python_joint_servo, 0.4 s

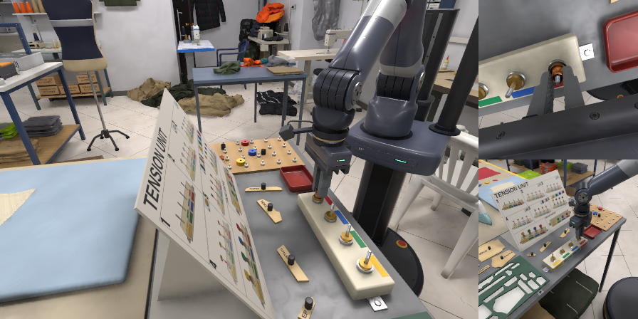R joints 0 43 81 0 56 38, 547 -2 63, -1 0 -100, -62 -79 1, 15. Torso joints 520. Base. Camera 1023 185 419, -64 -58 -50, -66 75 -2
arm.servo_j([0.004, 0.751, 1.420, -0.004, 0.976, 0.665])
arm.gripper.move(0.015)
torso.move(0.520)
base.move(0.000, 0.000, 0.000)

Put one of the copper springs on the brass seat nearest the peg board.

arm.servo_j([0.005, 0.753, 1.419, -0.004, 0.976, 0.664])
arm.gripper.move(0.030)
